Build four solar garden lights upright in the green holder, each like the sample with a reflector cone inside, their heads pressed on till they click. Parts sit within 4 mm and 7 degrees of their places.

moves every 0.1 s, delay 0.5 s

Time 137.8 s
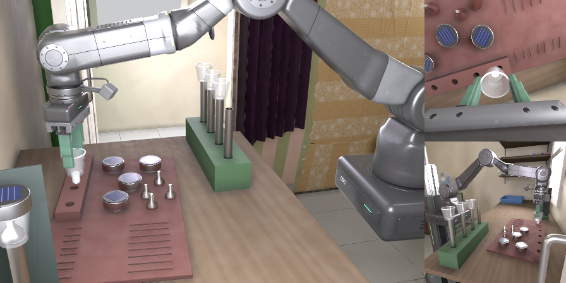C523 R432595453499600500493500400047e522504453

R545480522
R545481523
R545482523
R546484522
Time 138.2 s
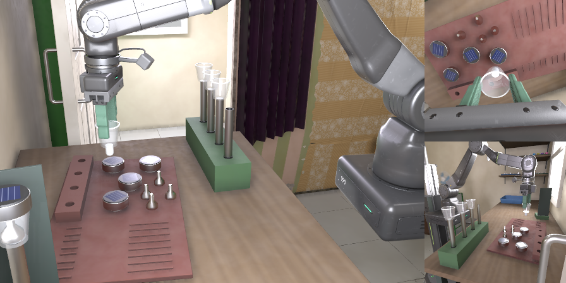C523 R450584462499600500493500400047e538487458

R546485523500499499500
R546485523
R546486523
R546488522
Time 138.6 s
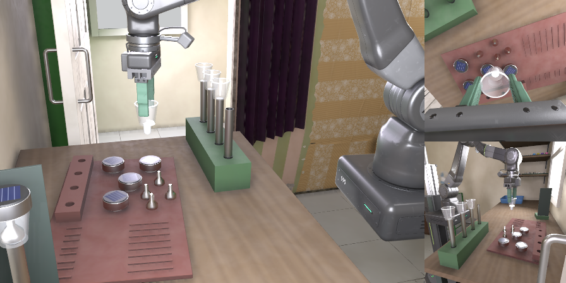C523 R469575472499600500493500400047e554474463

R544491522
R538494519
R530498515
R518501509
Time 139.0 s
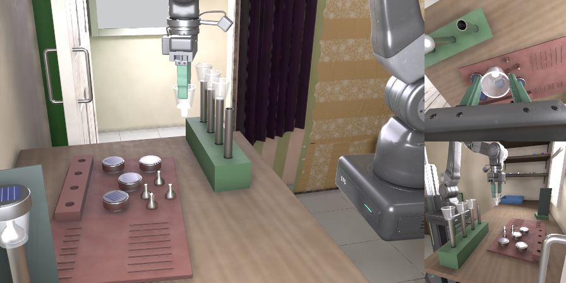C523 R489569481500600500494500400047e572466468

R508502503
hold
hold
R500500500
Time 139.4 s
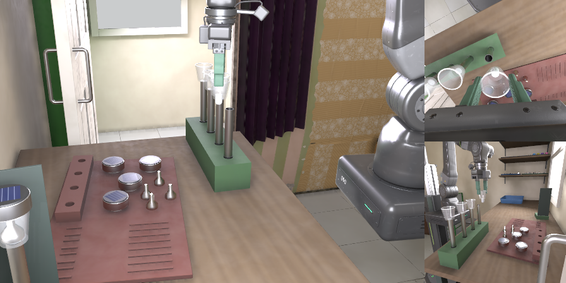C523 R506566490500600500493500400047e585462470

hold
hold
hold
hold
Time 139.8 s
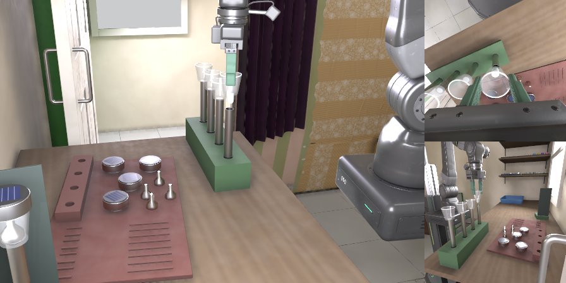C523 R509567491500600500494500400047e586462470

R501500499
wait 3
R501504500
R501509499
R500511499
R500510500
R500510500
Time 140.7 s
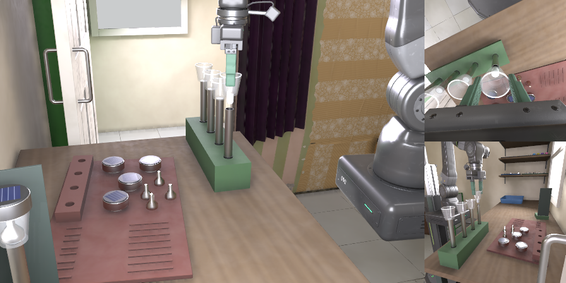C523 R509567491500600500494500400047e586462470

R501511500
R501509499
R501506500
R501503500
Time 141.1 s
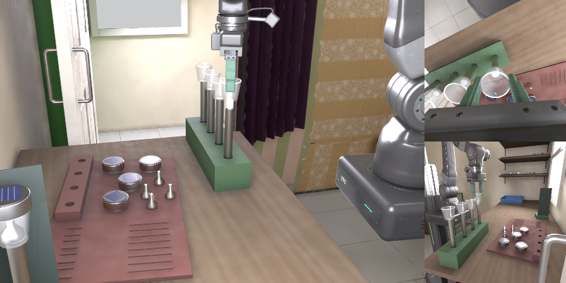C523 R509571491500600500494500400047e584462470

hold
hold
hold
R501499500500500500514
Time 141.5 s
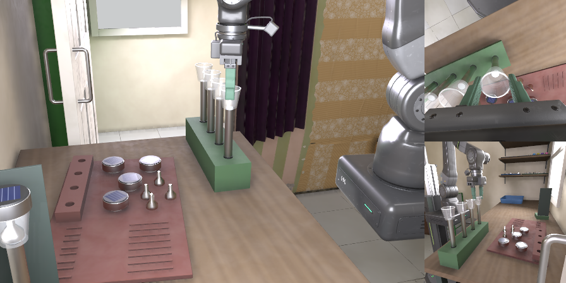C523 R509575491500600500494500400047e581463470

hold
hold
hold
hold
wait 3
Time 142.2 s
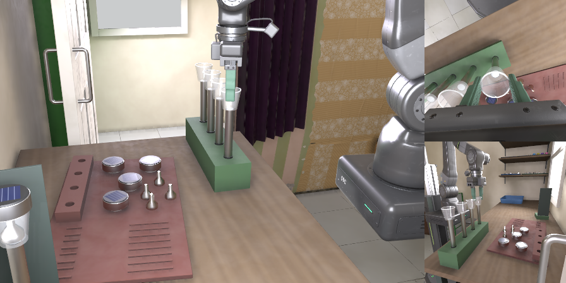C523 R509576491500600500494500400049e581463470

R500497499
R500493499
R501486500
R500481500
R492484498
R482491496500500500496
R472506494500499500500
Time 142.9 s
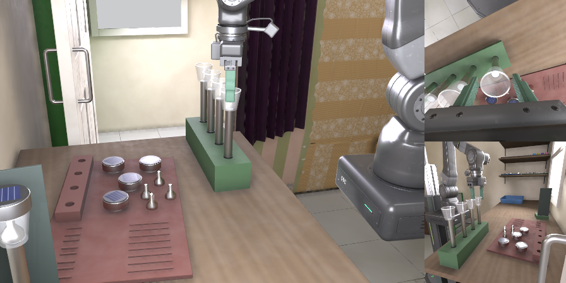C523 R509575491500600500493500400061e582463470

R465519493500499500480
R461529492500498500500
R462533492500498501483
R464536493500498501500
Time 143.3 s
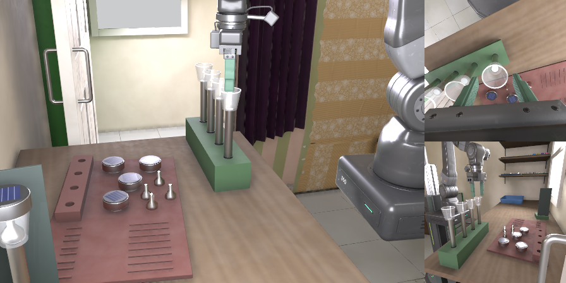C523 R507568491500600500493500400061e582463470

R466538493500498501500
R468541493500498501500
R471542494500498501500
R475543495
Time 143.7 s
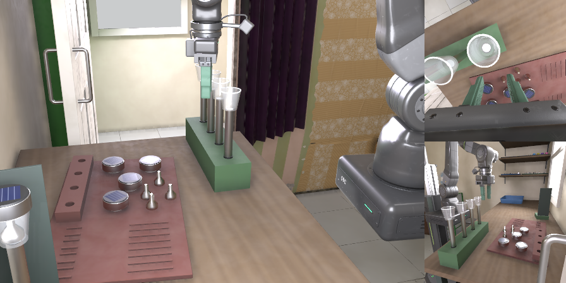C523 R491577488501600500496500400031e564469469

R479543496500498501500
R486538497
R492531498
R498519499
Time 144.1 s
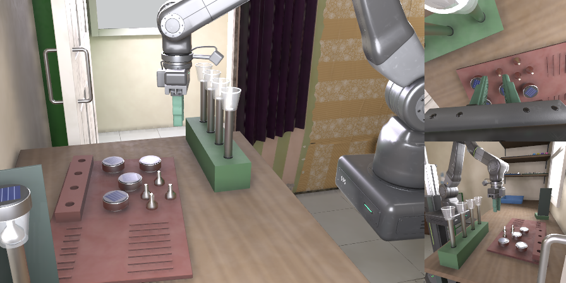C523 R476595485500600500499500400025e545480468

R500509500
R501502500500500500500
hold
hold
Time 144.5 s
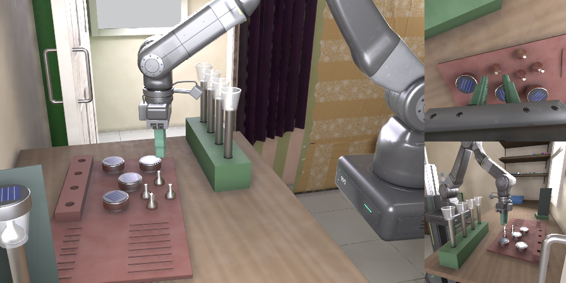C523 R468612484500600500501500400025e533491468

R501505500
R501511500
R500514499
R500513499
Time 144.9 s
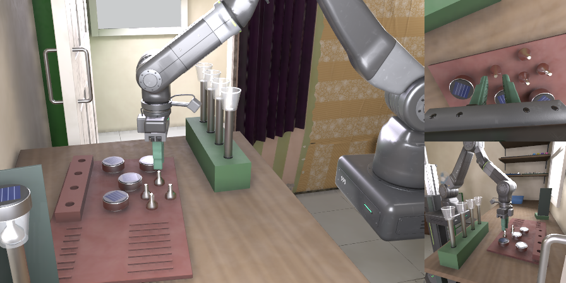C523 R468616484500600500501500400025e531492468

R501507499
R501502500
hold
R501499500500500500475
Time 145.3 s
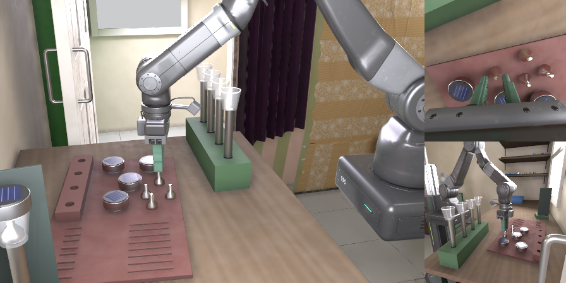C523 R468620484500600500501500400025e529494468

hold
hold
hold
hold
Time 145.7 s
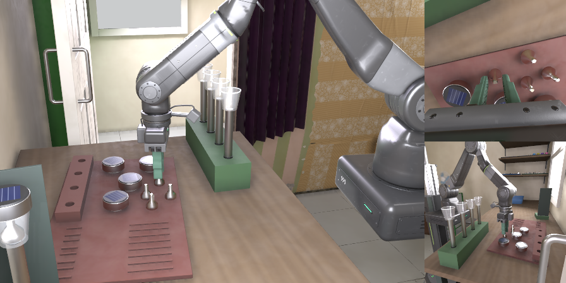C523 R467622483500600500501500400025e528495468

hold
R501497500
R501492500
R501482501
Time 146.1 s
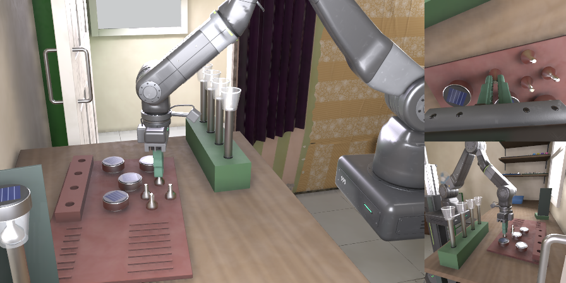C523 R468622483500600500501500400008e528495468

R502471503
R505460510
R508454519
R510454527
R511456531
R513459533
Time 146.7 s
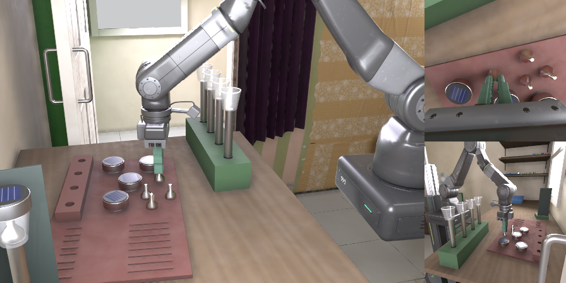C523 R468617484500600500501500400008e532491468

R514460535
R514461537
R515463538
R515465539
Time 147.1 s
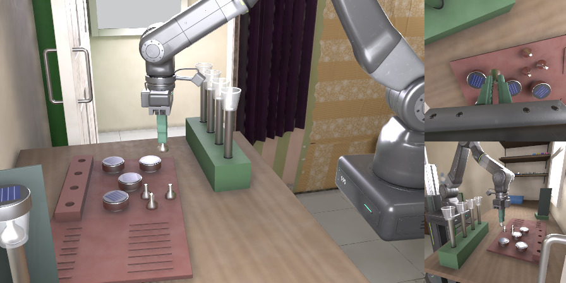C523 R471598493500600500501500400008e543482473

R515466540
R516467541
R517469542
R517471543
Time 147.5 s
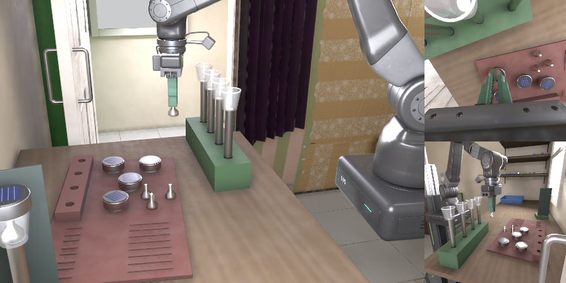C523 R477581508500600500501500400008e553476479

R517474544
R517481544
R516489541
R513501531
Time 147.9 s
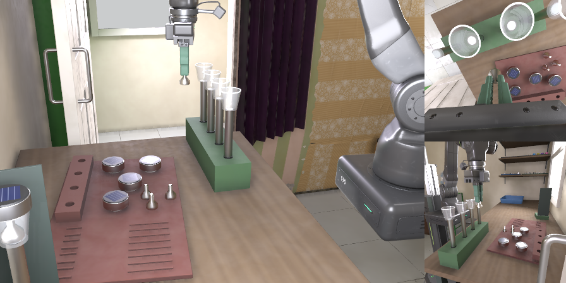C523 R483567526500600500501500400008e559473485

R509510519
R505512508
R502508503
R501503500
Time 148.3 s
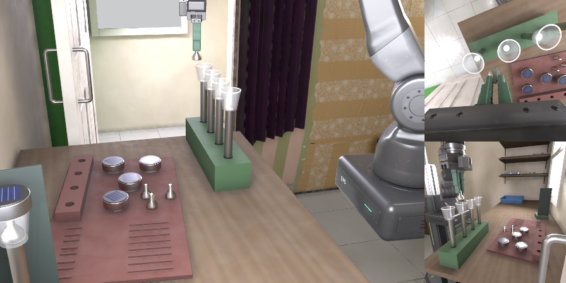C523 R490558545500600500501500400008e562473493

hold
hold
hold
hold
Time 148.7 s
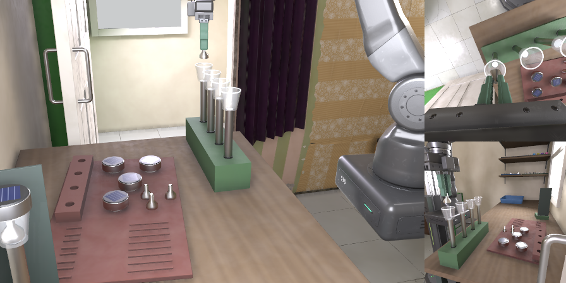C523 R493561553500600500501500400008e561475496

hold
R501498498
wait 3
R501504499499500500500
R501510499498500500500
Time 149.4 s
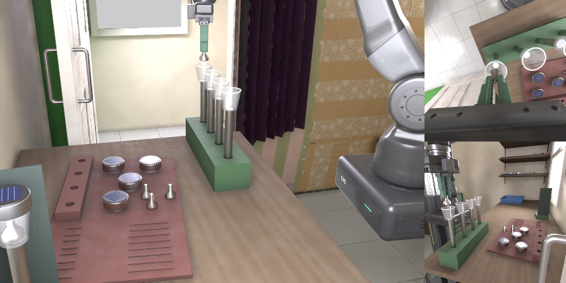C523 R493562553500600500501500400008e561475496

R501515499
R502517499
R502518499
R501518499
